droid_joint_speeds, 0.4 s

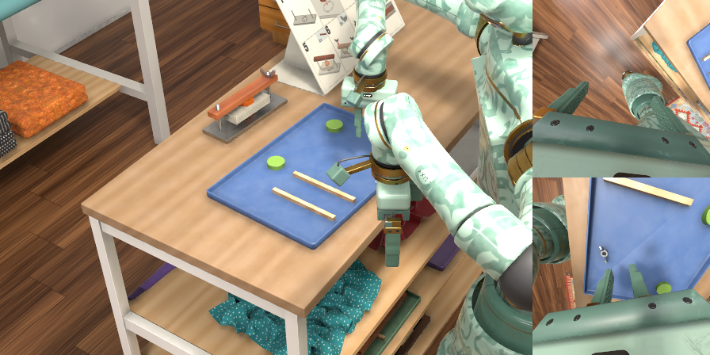R joints 111 46 -97 135 -120 103 -24, 375 -160 84, 1 -1 -100, 99 -16 1, 28. L joints 143 77 -101 132 164 -132 106, 351 319 220, 0 0 -100, 0 -100 0, 110. Torso joints 228. Base. Camera 414 1307 1098, 10 -79 -61, -99 -8 -6

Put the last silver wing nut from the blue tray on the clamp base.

[-0.12, -0.24, -0.10, 0.13, -0.15, -0.12, -0.10, 0.74, 0.00, 0.00, 0.00, 0.00, 0.00, 0.00, 0.00, 0.00, 0.000, 0.000, 0.000, 0.000]
